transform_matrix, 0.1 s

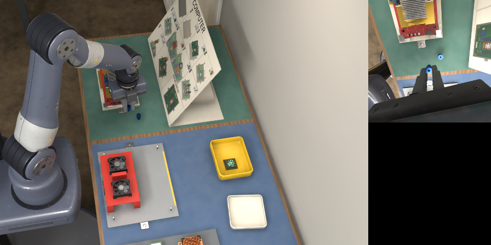R 361 221 908, 0 0 -100, 98 17 0, 14. Base. Camera 236 -845 2269, 17 57 -80, 98 -21 6
matrix: -0.174 0.985 0.000 0.361 0.985 0.174 -0.001 0.221 -0.001 -0.001 -1.000 0.908; gripper: 0.014
base: 0.000 0.000 0.000

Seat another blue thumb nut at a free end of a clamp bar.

matrix: -0.407 0.913 -0.001 0.368 0.913 0.407 -0.002 0.268 -0.001 -0.001 -1.000 0.908; gripper: 0.010
